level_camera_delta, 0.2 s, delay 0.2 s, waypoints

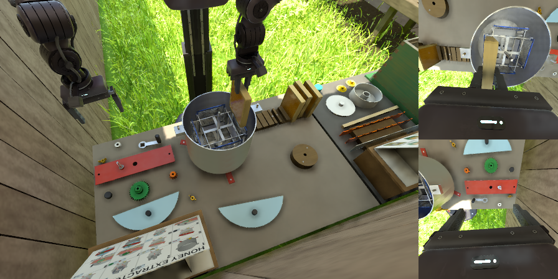R -349 515 420, 0 100 0, -93 0 -38, 110. L 109 552 558, 0 100 0, -95 0 -31, 23. Base. Camera 945, -1 85 53, 100 1 0

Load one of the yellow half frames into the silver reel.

R499499500500500499500 L500522500500500500477 B500500500
